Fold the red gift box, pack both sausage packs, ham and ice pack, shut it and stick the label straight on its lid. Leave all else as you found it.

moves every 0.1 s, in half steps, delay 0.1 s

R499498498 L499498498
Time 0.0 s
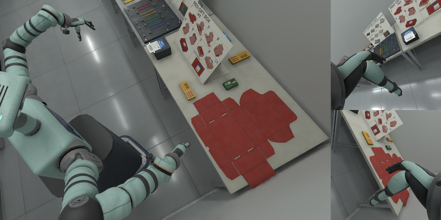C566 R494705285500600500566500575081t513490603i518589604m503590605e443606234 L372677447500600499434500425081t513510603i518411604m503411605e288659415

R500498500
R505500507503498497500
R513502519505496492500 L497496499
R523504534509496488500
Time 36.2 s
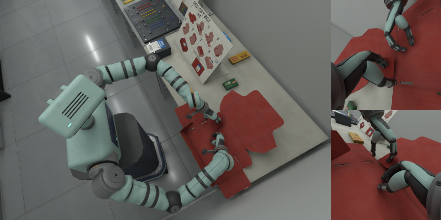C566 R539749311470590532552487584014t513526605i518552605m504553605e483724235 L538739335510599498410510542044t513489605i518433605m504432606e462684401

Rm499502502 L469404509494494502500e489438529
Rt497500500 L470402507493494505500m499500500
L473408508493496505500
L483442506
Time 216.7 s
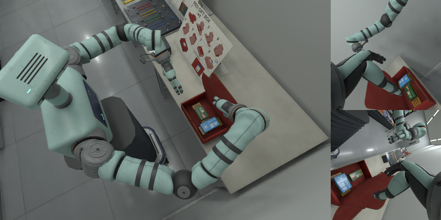C566 R540672321519595525436493576060t513503604i517576606m503575605e498660252 L492672352520596481457526586081t513510603i518411604m503410605e430665431

R496532501e509538501 L496532499e507530508
R496536501e508540499 L496536501e508532510
R498540501e508542499 L499540503e508534510
R496536501e508542499 L498538501e508534510
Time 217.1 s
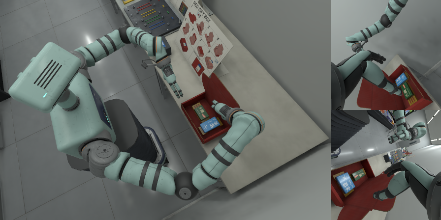C566 R540682321519595525436493576060t513503604i517576606m503575605e499671251 L492682352520596482457526586081t513510603i518411604m503410605e431673434

R496534501e508540499 L496534499e508532510
R496532499e510538498 L496532499e510530509
R496530499e509538497 L496532499e510528511
R494526500e510538498 L496528499e510526511
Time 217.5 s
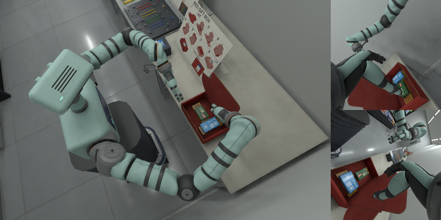C566 R540689321519595525436493576060t513503604i517576606m503575605e500678249 L492689352520596482457526586081t513510603i518411604m503410605e433678436

R496516499e510528498 L494516502e510516511
R496502499 L494504500e505502507
Le501496502
hold
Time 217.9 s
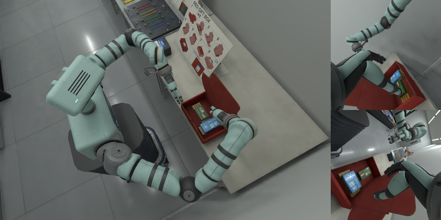C566 R540693321519595525436493576060t513503604i517576606m503575605e502683248 L491694352520596482457526586081t513510603i518411604m503410605e435681438

hold
L498498501
hold
hold
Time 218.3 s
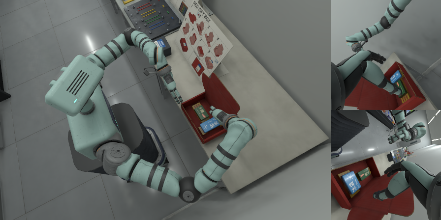C566 R539693321519595525436493576060t513503604i517576606m503575605e502683248 L491693352520596482457526586081t513510603i518411604m503410605e434680438

hold
hold
hold
hold
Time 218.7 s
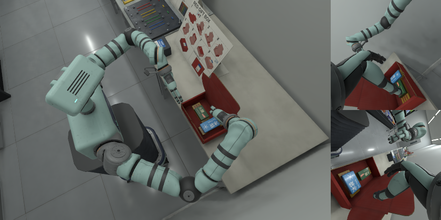C566 R539693321519595525436493576060t513503604i517576606m503575605e502683248 L491693352520596482457526586081t513510603i518411604m503410605e434680438

hold
hold
hold
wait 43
R513498489500502500500 L529498521509506495500t500493501i500505501m500503500
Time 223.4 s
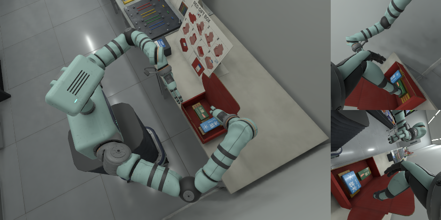C566 R539693321519595525436493576060t513503604i517576606m503575605e502683248 L491693352520596482457526586081t513510603i518411604m503410605e434680438

R532500478 L564500542516512490500t500490501i500509501m500509500
R540502475 L577500548520512491500m500513500
R537504480499498498500 L575500549520512491500t500493500i500506500m500506500
R536504489499494498500 L574498550519514489500i500505500m500505500
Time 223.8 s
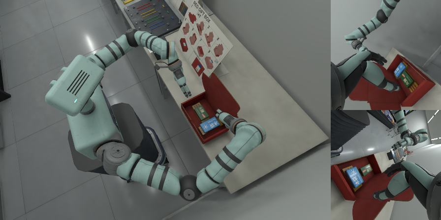C566 R547694317519595525436492577060t513503604i517576606m503575605e502682249 L505694361525596491465518592068t513501604i518420605m503420605e437680435

R535504498501488497500 L574498550519514489500t500494500m500502500
R536504504502482499500 L571502549516520490500t500489500i500506500m500505500
R535508508500480500500 L567508548510526492500t499500500i500501500m500502500
R535508513501478497500 L562512548506534493500t500503500
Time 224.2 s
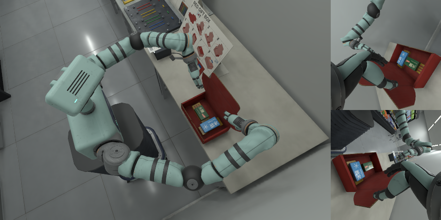C566 R555696316516595528428491569060t513503604i517576606m503575605e505680258 L522695371530595498480509598054t513492604i518426605m503424605e444678427

R531506514501478497500 L554514542502538495500
R516502509499486498500 L529510526501524496500
hold
hold
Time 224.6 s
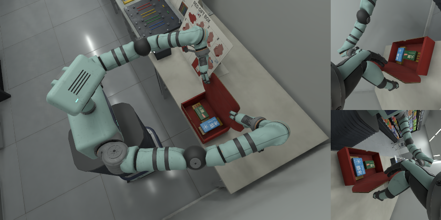C566 R562698318513594531420491559060t513503604i517576606m503575605e508672275 L532698378532594492501508600059t513497604i518425605m503425605e451677416

hold
L496498499500500500500
hold
hold
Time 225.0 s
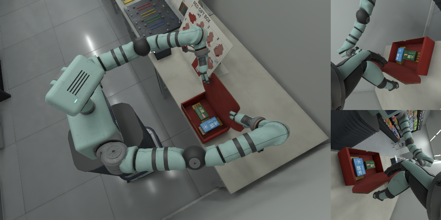C566 R561698318513594531420492559060t513503604i517576606m503575605e508672275 L531698378532594492501508600059t513497604i518425605m503425605e451677416

R492498503 L496496501
hold
hold
hold
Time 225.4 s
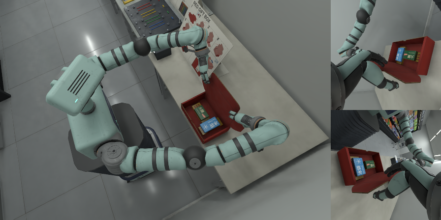C566 R561698319513594531420492559060t513503604i517576606m503575605e508673275 L531698378532594492501508600059t513497604i518425605m503425605e451677416

hold
R494526502 L496528501
R496552501500502500500 L496552501500496500500
R496538501500516500500 L496538501500484500500
R494510500500530500500 L494510502498470501500
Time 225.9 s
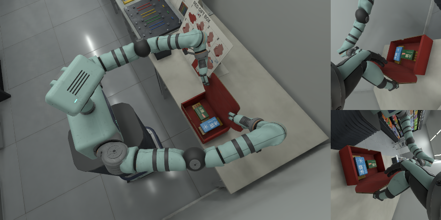C566 R562705319514594530421492561060t513503604i517576606m503575605e507679271 L532705378532594493498508600059t513497604i518425605m503425605e449682418

R484496497499540504500 L489496493496460501500
R477492500501548508500 L486494486493454505500
R476494504504550511500 L488496483487452505500
R477494506507548514500m500501500 L491496482482452504500
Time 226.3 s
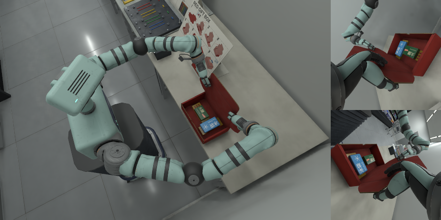C566 R560706318518595525441490580061t512502604i517576606m504575605e505685259 L530705377531595500472510595060t512498604i518425605m504425605e446684424

R478496510511546519500 L493496481477454502500
R479498512516544522500t502502501 L493498481475456501500t502498501m499498501
R479500512522540524500t503503501 L494500479470460498500
R480500514526536525500 L498500477466462493500t502497501
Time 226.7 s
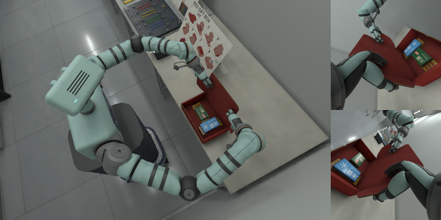C566 R555705320513595528478476595062t511501604i517576606m504575605e500691245 L529705372530595494438524574061t512498604i518425605m504425605e441686430

R479502518531534521500t503503501 L502504476464464488500m499498500
R478504521534534517500e471536462 L503504473464466483500t503497501
R478504521534536511500t503502500m499500500e467536461 L500504472471466479500
R478504521534538505500t502506500i500497500m500498500 L502504470477462477500
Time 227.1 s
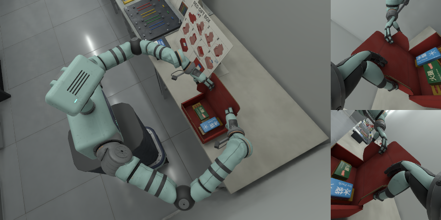C566 R551706324509590543505456590061t511502605i517576606m504576605e495696239 L530706367540590481426544550060t511498605i518425605m504425606e438693431

R478504521534540500500t502511500i500493500m500496500 L502502471480460473500t503500500i500501500m500500499
R480502520531538497500t501512500i500493500m500496500 L504502475484462474500t502496500i500504500m500503499
R486498514518522496500t501503500i500499500m500499500 L502500487491474482500t501495500i500505500
R492496507508506497500t501493500i500506500m500504500 Lt501494500i500504500m500503500
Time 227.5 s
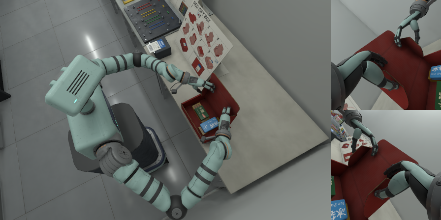C566 R547707329523577559529437572049t512509605i517570606m504572605e487703230 L531706361560578482425563521059t512498605i518426605m503425605e437712422

Rt502490499 Lt501501499i500496500m500498500
Rt502492499m500503500 Li500495500
Rt502495499
Rt502498500 Lt501501500
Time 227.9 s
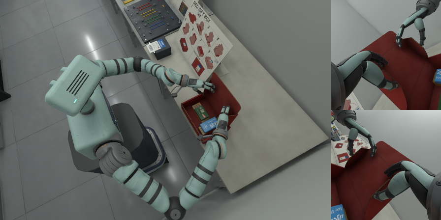C566 R547706329525575561530434569062t512501604i517575606m504575605e486703230 L532706361564575484427566517058t512497604i518426605m503425605e436716420

R498496501
Rt502501501
Rt501502501 Lt502500501
Rt501503501
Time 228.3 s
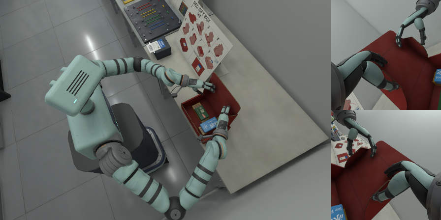C566 R547706329525575561530434569064t513499604i517576606m504576605e486703230 L532706361564575484427566517061t512498604i518424605m503424605e436716419

Rt501504500 Lt502499501
Rt500504500
Rt500504500 Lt501498500
Lt501498500
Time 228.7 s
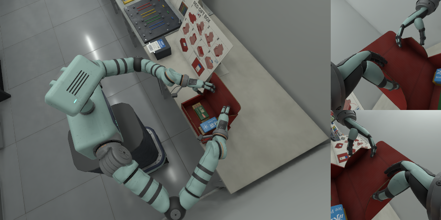C566 R547706329525575561530434569062t513501604i517576606m504576605e486703230 L532706361564575484427566517061t513498605i518424605m503424605e436716419

Rt500503500 Lt501498500
hold
Rt501503500e500522513 Lt500498500
R497496503e496556529
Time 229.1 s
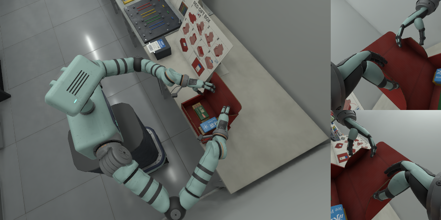C566 R547706329525575561530434569060t512503604i517576606m504576605e486703230 L532706361564575484427566517060t513497605i518424605m503424605e436716419

Re491578546
Re489582557
Re487580569
Re486574579
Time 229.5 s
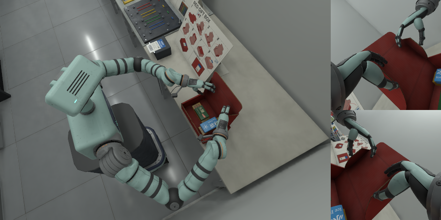C566 R547706329525575561530434569060t513504604i517576606m504576605e485717238 L532706361564575484426566517060t513497605i518424605m503424605e436716419

R498496501e487566588
Re489556591
Re492534565
hold
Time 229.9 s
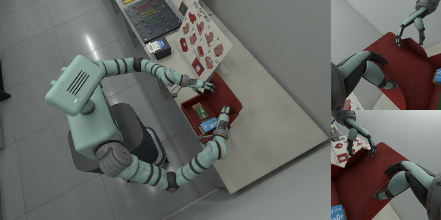C566 R547706329525575561530434569059t513504604i517576606m504576605e481732256 L532706361564575484427566517060t513497605i518424605m503424605e436716419

Rt500501501
hold
hold
hold
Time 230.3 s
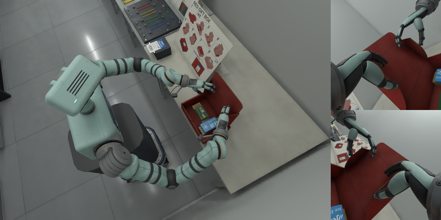C566 R547706329525575561530434569059t513504605i517576606m504576605e481733259 L531706360564575484427566517060t513497605i518424605m503424605e436716419

hold
Rt501500500 Lt500501500
hold
Rt500500499
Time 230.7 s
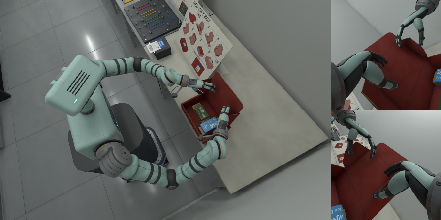C566 R547706329525575561531434569060t513503605i517576606m504576605e481733259 L532706361564575484427566517059t513496605i518424605m503424605e436716419

hold
R491490493t500494500i500505500m500506500 L488490502t500504500i500496500m500496501
R476466462t500493500i500506500 L462472506t500506500i500494500m500494501
R462442443496502501500 L439460507
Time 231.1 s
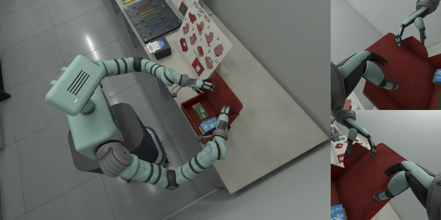C566 R546705327525575561531434569067t513500605i517579606m504579605e481733258 L530705361564575484426566517064t513499605i518422605m503422605e436716420

R463426458488504507500t500498500e526448448 L437464502499498496500
R476420486476506511500e554414461 L452484492498498490500
R490414519465508515500t500501500e578376480 L482518479498498482500
R501416544462510518500e584358508 L503546467495498474500
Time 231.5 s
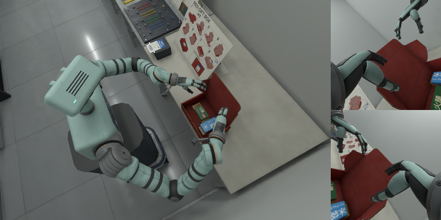C566 R540690320523584549537446576073t513496605i517582606m504581605e486722246 L519700360568572484430570516072t513503605i518419605m503419606e432719422

R512430562469510514500e570378540 L513556459493498470500
R521450575479506508500e553416568 L518554457493498469500
R530478583e537460582 L526536461495498468500
R532508576e519498574 L533516467495500468500
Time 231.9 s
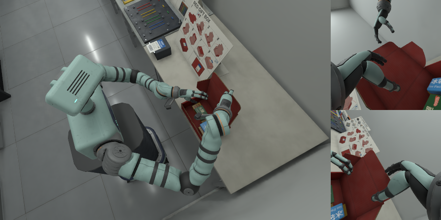C566 R545677336516594529546466582072t513497604i517582606m504581605e503694258 L525712350584552482449586510072t513503605i518419605m503418606e425736407

R516538545502500499500e502528540 L541496472495500468500
R492548514e489542506 L539488479496500472500
R467532491 L521492488498500484500
R450510480
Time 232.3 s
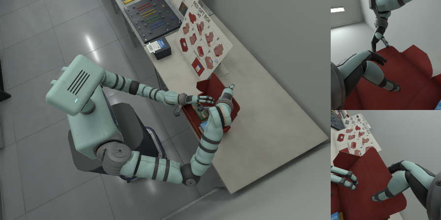C566 R546685341516594530546466582072t513497604i517582606m504581605e503699261 L533712345591535480465594507072t513503605i518419605m503418606e424740393

R445502478
R446500479
R448502479i501499500
R451506477
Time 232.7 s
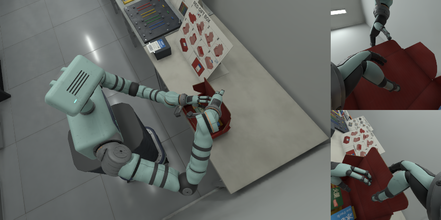C566 R535687336517594530546465582072t513497604i517582605m504581605e500702253 L533711345592534480466594507072t513503605i518419605m503418606e424740391

R451514477e483518472
R455524480i501497500 Lm500499500
R460534485i502494501 Lm499497500
R469542490i502492501 L503502503
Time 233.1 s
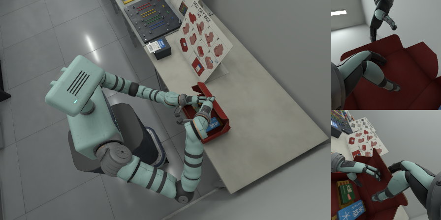C566 R526691331517594530546465582075t513497604i516587604m503583605e496705246 L532711345592534480467594507070t513503605i518419605m505421605e424741391

R481542494i502491502 L506514504m498495500
R492540501i502491502 L507524506e497500492
R501542504i502491502m501496501 L507526508e499498498
R507538506m502495501 L496528512499500503500m497497500e495502515
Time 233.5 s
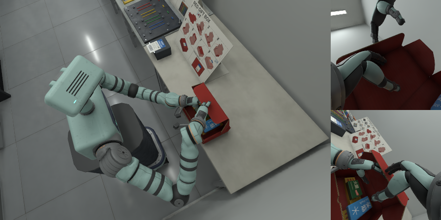C566 R523699330517593531546464581073t513497604i519581605m502585604e491712242 L533715345592534480467594508072t513503605i518419605m504418605e423742389

R510526509i500499500m502493501 L459536521500500511500e473510555
R516516513i499504500 L423534534500502517500m499499500e455510591
R521514516m500494502 L406516547498508524500e450494614
R526516518 L407500555494514530500m501500500e457472628
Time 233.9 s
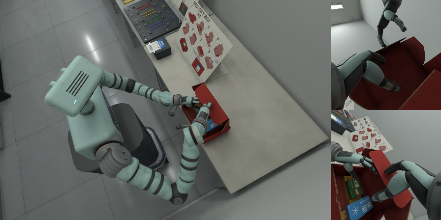C566 R526703331518593532545464581072t513497604i518580606m504582604e489716244 L520723352587544478456590508072t513503605i518419605m502418606e414743407

R533518520m500495503 L409490559490516531500e461450633
R526506512m500497502 L412486562489518534500m501501500e458432630
R496480489499500504500m499498501 L413482564490518536500e452416624
R472456465503500508500m499499500 L424482560488514532500e454408606
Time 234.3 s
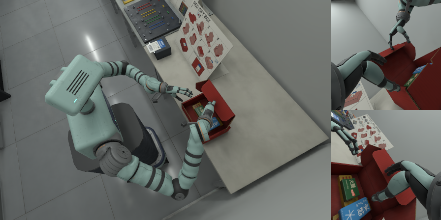C566 R530704333516594531546465582070t513497604i518581606m505579607e491715246 L500721366570562464436576509072t513503605i518419605m503417605e404729435

R479444442507500514500m499500500 L465480551485506529500m500501500e479422571
R492440426510500522500m499501499e490466450 L506478545482498526500e504438541
R501442421513500525500 L522478543482492526500e513446529
R510452424515504522500m500502499 L523476545481492524500e512444527
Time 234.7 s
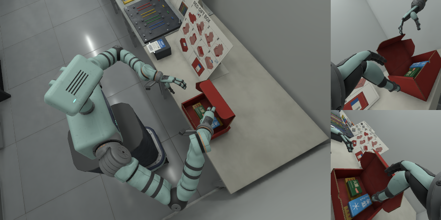C566 R526693321505593537550466580070t513497604i518581606m503579606e489710238 L496719374557569456423564502072t513503605i518419605m503418605e401718445

R532486431512510517500m500502499 L521478546481492524500e511444526
R552516438512516510500 L523478545483492523500
R560530444512520509500m500501500 L528476541484492521500
R563534445512520509500 L532478535483494519500
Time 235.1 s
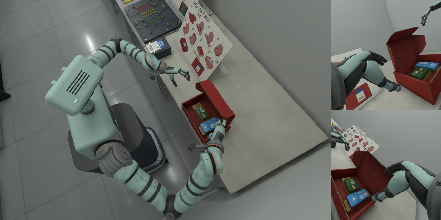C566 R534692306498589546560464571071t513497604i518581606m503581605e484710231 L501714384547572450413549489072t513503605i518419605m503418605e404705450

R564534447512520509500e489528510 L536480527483494517500
R563532456512518510500e498524518 L544480520483496512500
R564528477514512514500e513514529 L552480513486496507500
R565526502518504519500 L557482509487496505500
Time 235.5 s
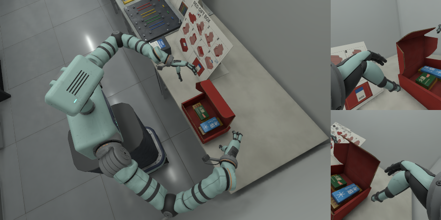C566 R549700296498583555572463559072t513497604i518581606m503582605e481716232 L511710389541570442409536481072t513503605i518419605m503418605e409696451

R566522529522498524500 L559484504486498503500
R567520550525492527500 L560484501485498501500
R568518563527488528500 L562484501485498501500
R557514562524488525500 L553486500487498500500
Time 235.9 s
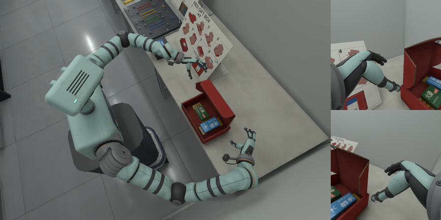C566 R565705305477568570577468556072t513497604i518581606m503582605e493713248 L526707389539564434408531475072t513503605i518419605m503418605e421692446

R528506541514494514500 L528490500
R504498516
L493494498499500498500
hold
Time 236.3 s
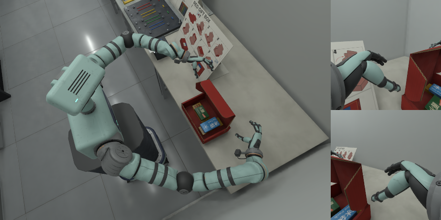C566 R569706310471562573577470556072t513497604i518581606m503582605e496711254 L530706389540562432408530474072t513503605i518419605m503418605e424691444

hold
hold
L498498501
R499496503
